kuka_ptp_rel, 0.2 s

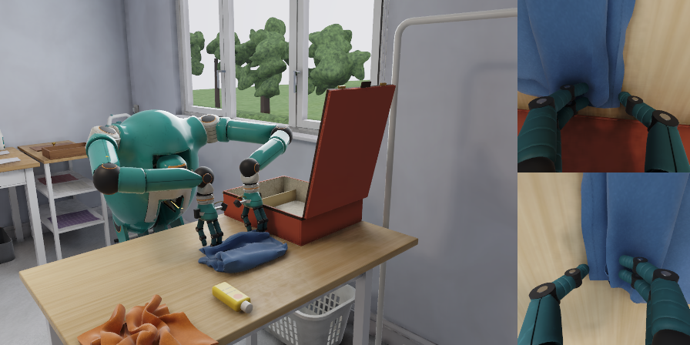R joints 92 43 -74 103 -106 84 -101, 471 -58 23, 8 0 -100, 100 1 8, 42, tips 0 -30 146, 12 30 147, -12 29 147. L joints 94 58 -81 110 -103 75 -106, 477 141 23, 10 0 -100, -100 0 -10, 42, tips 0 30 145, 12 -29 146, -12 -29 146. Torso joints 425. Base. Camera 1625 -822 624, -73 63 -25, 65 76 -1

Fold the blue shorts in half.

R: GRIP(33.1)
R: SET_thumb({thumb_x 0.0, thumb_y 2.9, thumb_z 0.0})
R: SET_index({index_x 0.0, index_y -2.6, index_z 0.0})
R: SET_middle({middle_x 0.0, middle_y -2.6, middle_z 0.0})
L: GRIP(33.0)
L: SET_thumb({thumb_x 0.0, thumb_y -2.9, thumb_z 0.0})
L: SET_index({index_x 0.0, index_y 2.7, index_z 0.0})
L: SET_middle({middle_x 0.0, middle_y 2.8, middle_z 0.0})
